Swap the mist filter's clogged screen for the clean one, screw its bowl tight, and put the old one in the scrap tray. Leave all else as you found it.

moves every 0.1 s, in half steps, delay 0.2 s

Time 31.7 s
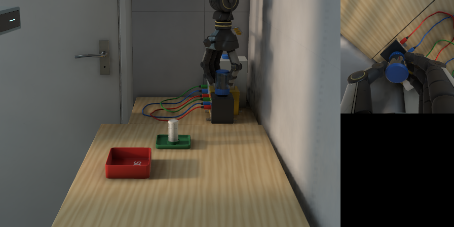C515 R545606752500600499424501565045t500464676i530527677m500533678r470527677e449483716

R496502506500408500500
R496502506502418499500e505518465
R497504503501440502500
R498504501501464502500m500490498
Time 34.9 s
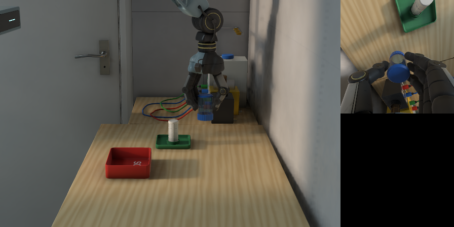C515 R528621712500600500408500540045t500467676i530527677m500535679r470527677e443475685

R499532498
R500514500
hold
hold
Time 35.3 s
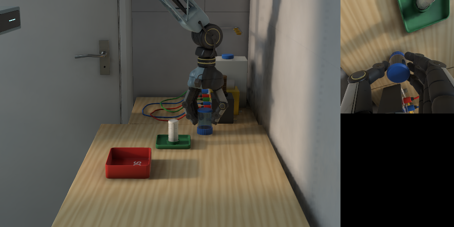C515 R528631712500600500408500540045t500467676i530527677m500535679r470527677e446484686

Rt500505499m500491498
R498500501t500502500m500497500
Rt500499500m500500501
R500500500i500501500m500501500r500501500
R500498500t500499500i500502500r500502500
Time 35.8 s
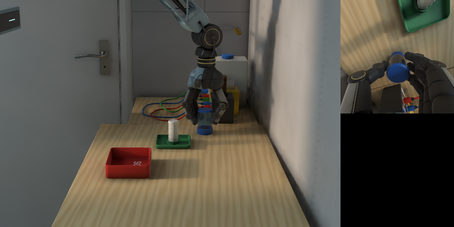C515 R528631712500600500408500540046t500466676i530527677m500536679r470527677e446484686

R500494500t500499500m500501500
R500482500t500497500i500504500m500503500r500504500
R500466500t500493499i500509500m500507499r500509500
R500442500t500493500i500511501m500506499r500510501
R499420503t500495500m500502500r500508501
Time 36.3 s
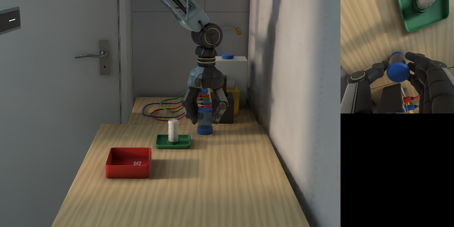C515 R528630712500600500408500540050t500464676i530529677m500538679r470529677e446483686

R502400506t500498500m500499500
R504394513m500497500
R513398532501496502500r500501500
R521410556501492502500
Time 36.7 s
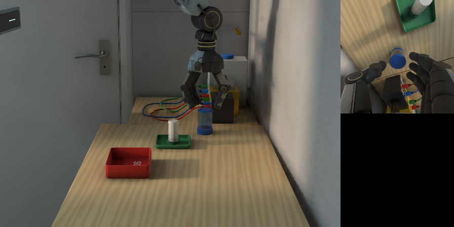C515 R528615712501600500408501540061t500458676i530539678m500542678r470539678e442472685

R530432578501490502500
R535456594498490501500
R540476603498488501500
R542484606500486500500
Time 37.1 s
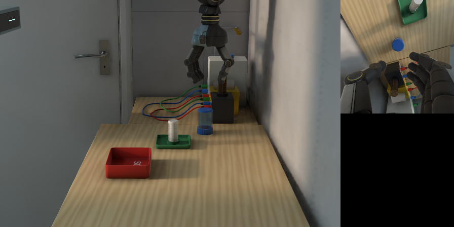C515 R532596723500600500407500536059t500458676i530539678m500540678r470539678e440464690

R541490604500486500500
R539496599500488500500
R528520577500492500500
R519546551501494497500
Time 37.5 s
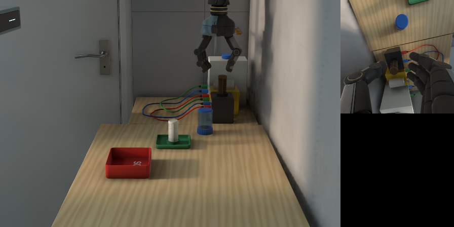C515 R540592744499600500404500527059t500458676i530539678m500540678r470540678e445472704

R509562520
R504562505
R499554498
R499540498
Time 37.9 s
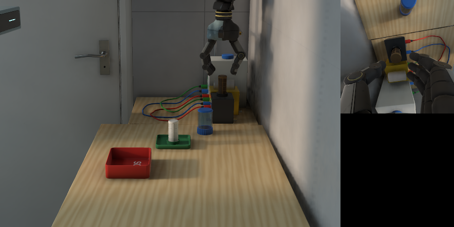C515 R545599756500600500403500522059t500458676i530539678m500540678r470540678e449483713

R499522498
R500506500
hold
hold
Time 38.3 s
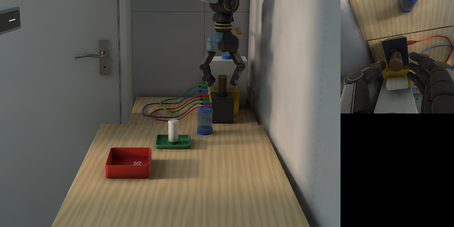C515 R545608755500600500403500522059t500458676i530539678m500540678r470540678e450488713

hold
R503498501t500502500i500498500m500498500r500499500
R503496501t500505500i500494500m500494500r500495500
R503496501t500509500i500491500m500491500r500492500
Rt500511500i500489500m500489500r500489500
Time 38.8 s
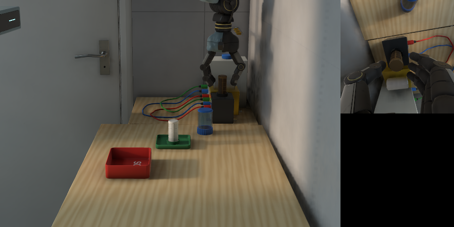C515 R545608756500600500403500522058t500458676i530539678m500539678r470539678e450488713

Rt500512500i500489500m500489500r500489500
Rt500512500i500489500m500489500r500488500
Rt500512500i500489500m500488500r500488500
Rt500503499i500498499m500498499r500499499
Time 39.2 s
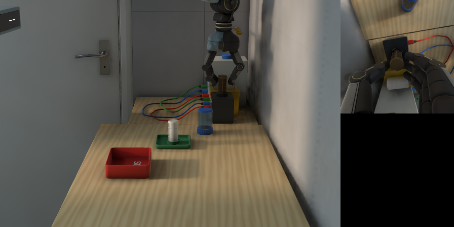C515 R546608756500600500403500522033t500470676i530526678m500527678r470527678e450488714

Rt500511496i500494498m500494498r500495498
Rt500519492i500489496m500490496r500491497
Rt500519493
Rt500510496i500491497m500495499r500496499
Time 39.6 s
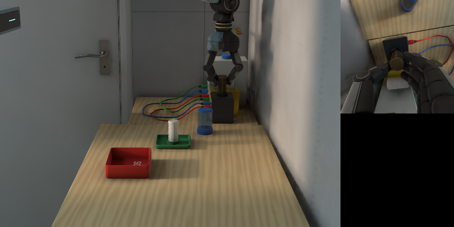C515 R546608756500600500403500522017t500479675i530520678m500519677r470520677e450488714

Rt500509497i500489497
Rt500511496i500487496m500494498r500499500
Rt500513495m500493498
Rt500514495i500486496m500492498r500497500
hold
Ri500485495
R500494500t500517493i500484494m500491497r500498499
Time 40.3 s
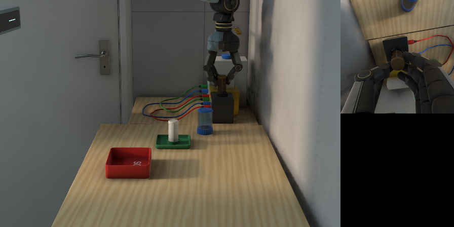C515 R546608756500600500403500522010t500482674i530520678m500516677r470511675e450488714

R500488500t500518492i500483494m500490496r500497499
R500480500500500500500t500520492i500481494m500489496r500496499
R500472500t500518492r500498499
R500460500t500516493i500481493m500490496
R500450500t500513494i500485494r500502500
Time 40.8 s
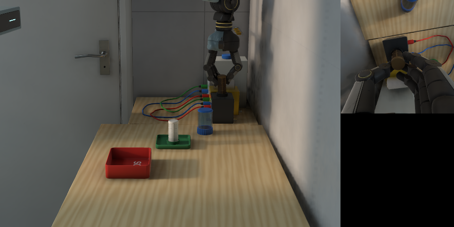C515 R545607756500600500403500522009t500483674i530521679m500515677r470508674e450487713

R497456499t500511495i500486494m500492497r500503501
R497478499t500510497i500487495m500493498r500503502
R500492500t500509497i500484494
hold
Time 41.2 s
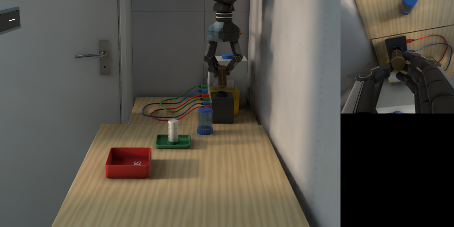C515 R546598756500600500403500523009t500483674i530521679m500515677r470508674e449482713

Ri500485494m500494498r500501500
Rt500509497i500488496m500495498r500501500
Rt500508497i500489496r500502500
Rt500507497m500496498
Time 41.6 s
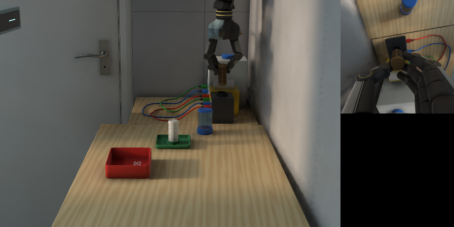C515 R546597756500600500403500522009t500482675i530520679m500515677r470510676e448481713

R497500497i500487495
R492500488500502500500
R485502473500504500500t500509496i500486495
R473502450500508500500t500511496m500495498r500499500
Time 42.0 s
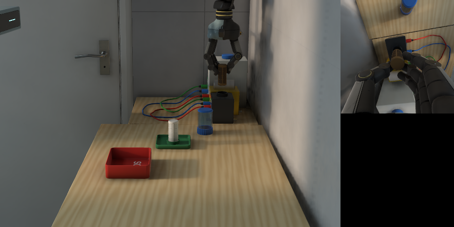C515 R545597756500600500403500522010t500482675i530520679m500515677r470512676e448481713

R462502430501512502500t500507497i500488495m500497499r500501500
R453502415501516502500t500508497i500487495m500496499r500500501
R446506406501516502500t500507497
R442506401500516500500t500509497r500499500
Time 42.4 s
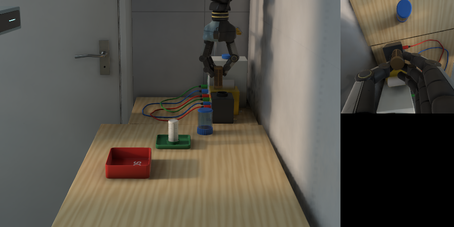C515 R540598747500600500404500528010t500482675i530520679m500515677r470512676e446475706

R444504401500518500500t500511496i500486495m500495498
R444504401499518503500t500512496r500498499
R444506401499516503500i500485495
R444506403501516502500t500509497i500486495r500500499
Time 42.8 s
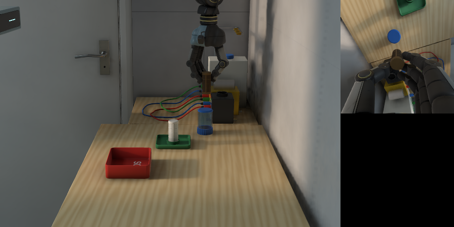C515 R529599727500600500408500539010t500482675i530520679m500514677r470512676e440463693

R444504403501518502500
R444504401499518503500m500496498r500501500
R446506400499516503500
R446506402501516502500
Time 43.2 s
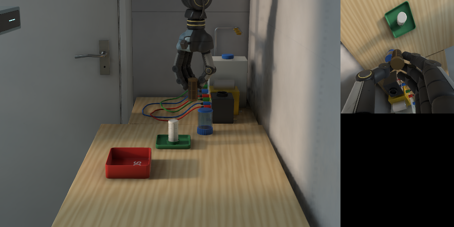C515 R517600707500600500414499550010t500482675i530520679m500514677r470511675e433456681

R444506401501516502500
R444506401501518502500t500506498i500488495m500497499r500501501
R444504403499518503500
R444506403499516503500
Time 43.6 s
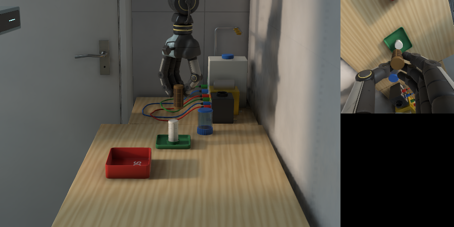C515 R506602686499600501420499560010t500482675i530520679m500515677r470512675e426450670

R444506403501516502500
R444506401500518500500
R444506401500518500500
R444508401501516502500
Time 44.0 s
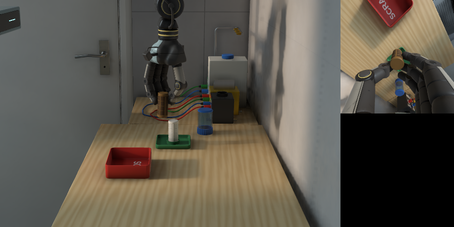C515 R494603666498600501428498569010t500481676i530519678m500514677r470513676e419447660

R444512403501516502500
R444520403498514501500
R446528408498512501500
R452538419500510500500
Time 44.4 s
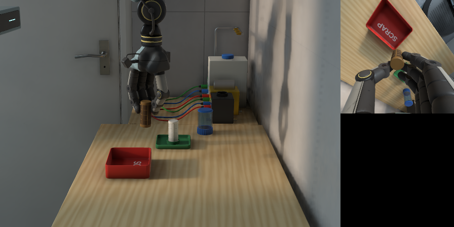C515 R483605646498600501437497578010t500481676i530519678m500514677r470513676e411446650

R463544432500506500500
R474540452
R484528472t500508497i500488496
R492514488
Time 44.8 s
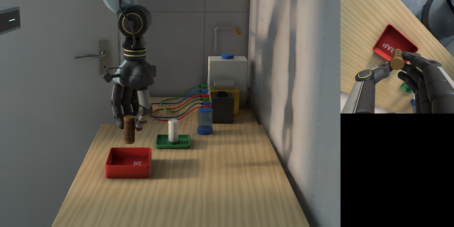C515 R473612629498600502443497582010t500481676i530519678m500514677r470513676e406449640

R496504495t500507498
hold
hold
R501514502499502498500
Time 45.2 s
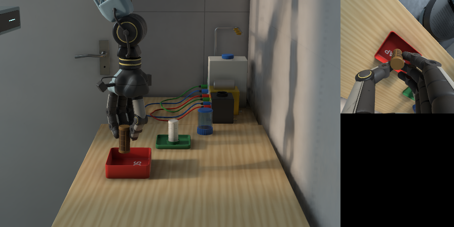C515 R470616625498600501443498582010t500481676i530519678m500514677r470513676e406452637

R501530502m500498500
R499550504499500496500r500501500
R501558504498500494500t500507498
R499550504498500494500t500507497m500498499
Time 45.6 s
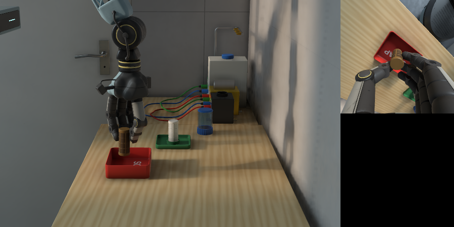C515 R470619625498600501443498582010t500481676i530519678m500514677r470513676e407454637

R499534503
R500516500t500509497m500497499r500499500
Rt500506498i500489496m500499499r500501500
Rt500508497i500488496m500498499r500499500
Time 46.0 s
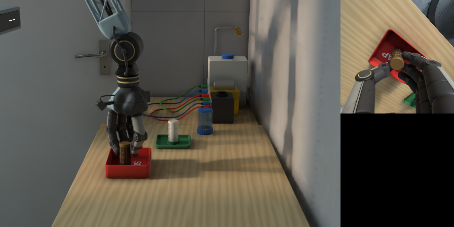C515 R470629626501600500443501582010t500481676i530519678m500514677r470514676e411460637

Rt500509497m500497499
Rt500508497i500490496
R498500501t500502499i500497499m500499500
R500498500t500499500i500501500m500501500r500501500
R500498500r500502500
R500496500t500499500m500502500r500503500
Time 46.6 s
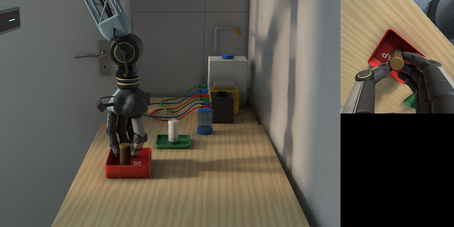C515 R470629626502600500443501582010t500481676i530520678m500514677r470513676e412460637

Rt500499500i500501500
R500494500t500497500i500503500m500503500r500504500
R500484500t500493500i500506499m500508500r500508501
R500468500t500490500i500509499m500512500r500512501
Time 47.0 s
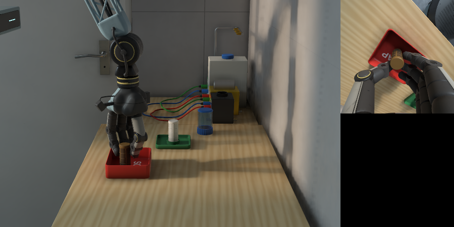C515 R470629626502600500443501582014t500479676i530521679m500516677r470515676e411460637

R501444502t500488500i500510500m500513501r500514501
R504428507501498502500t500492500i500506500m500510501
R514426529501494504500
R529440556501490504500
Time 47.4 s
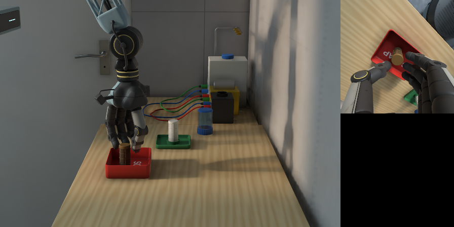C515 R471622626502600500443501582034t500470676i530530678m500527678r470526677e409455637

R545468580499486503500
R552496592500482500500
R554508598500482500500
R551510597500482500500
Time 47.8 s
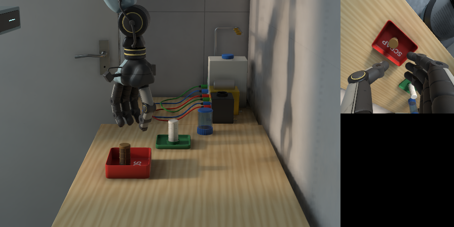C515 R476610636500600500438500578043t500466676i530532678m500532678r470532678e408448644

R552510599500482500500e548514556
R552512599500482500500
R553510596500482500500
R552508594500482500500
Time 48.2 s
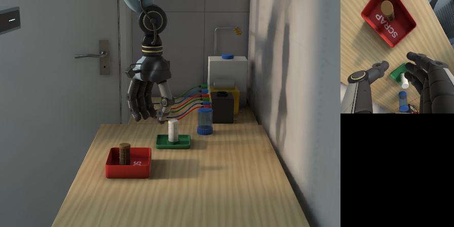C515 R487612656500600500428500570043t500466676i530532678m500532678r470532678e418450654

R546508588500484500500
R541508579500486500500
R532504559501490497500
R521502537501492497500
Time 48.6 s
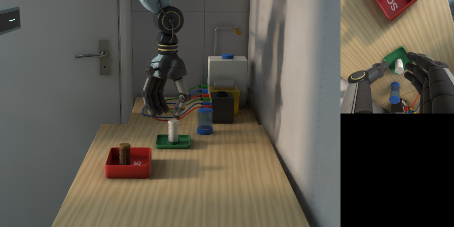C515 R497614675499600500420500560043t500466676i530532678m500532678r470532678e426455664

R508502516
hold
R500500500
hold
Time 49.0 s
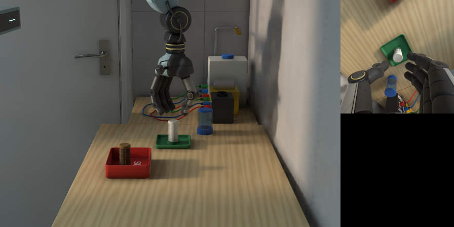C515 R502615684500600500417500555043t500466676i530532678m500532678r470532678e430457668

hold
R502514506t500501500m500499500
R502528512t500504499i500498500m500498500r500499500
R502548512t500502500i500499500
R502556506t500503500i500499500
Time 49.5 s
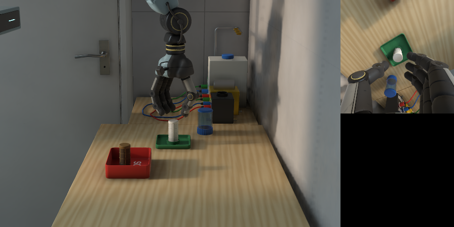C515 R502617685500600500417500555043t500466676i530532678m500532678r470532678e430457668

R498556501t500499500i500499500
R500542500t500499500
R500522500
hold
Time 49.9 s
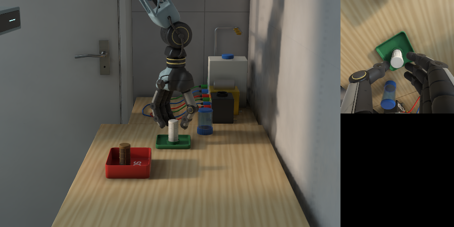C515 R502628686500600500417500555039t500468676i530531678m500530678r470531678e434465670

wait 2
Rt500501500i500499500m500498500r500499500
Rt500505500i500495500m500495500r500496500
Rt500508500i500492500m500491500r500492500
Rt500511500i500489500m500489500r500490500
Rt500511500i500489500m500490500r500489500
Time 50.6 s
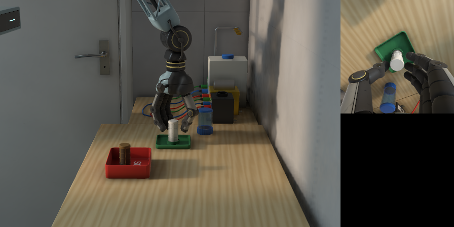C515 R502629686500600500417500555037t500468676i530529678m500529678r470530678e435467670

Rt500505500i500495500m500495500r500495500
Rt500499500i500501500m500496500r500496500
Rt500504499i500497499m500498499r500499500
Rt500513495i500492497m500494497r500495498
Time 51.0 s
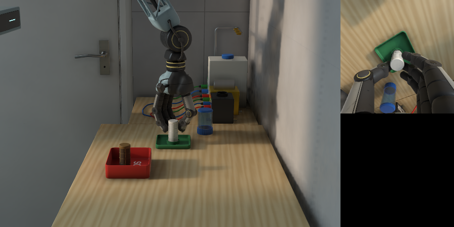C515 R502629686500600500417500555017t500478676i530520679m500518678r470519678e435467670

Rt500520492i500488496m500491496r500492497
R500498500t500515494i500490497m500493498r500495498
R500488500i500489496r500497499
R500476500t500511496i500488496m500493498
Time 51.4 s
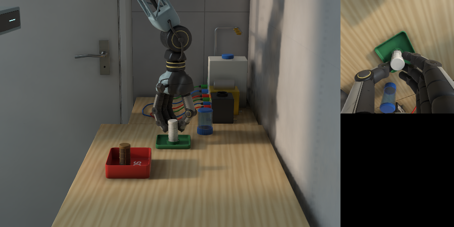C515 R502629686500600500417500555011t500482675i530520678m500516677r470515676e435467670

R500458500
R500448500
R500450500
R498464501
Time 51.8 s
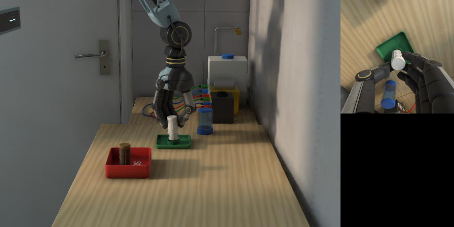C515 R502625686500600500417500555010t500482675i530520679m500516678r470512675e434464670

R500480500
hold
hold
hold
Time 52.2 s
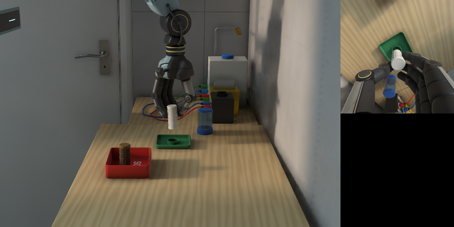C515 R502617686500600500417500555010t500482675i530520679m500516678r470512675e431458669

R505492509
R511480522
R523464537500498500500
R530454551501496502500
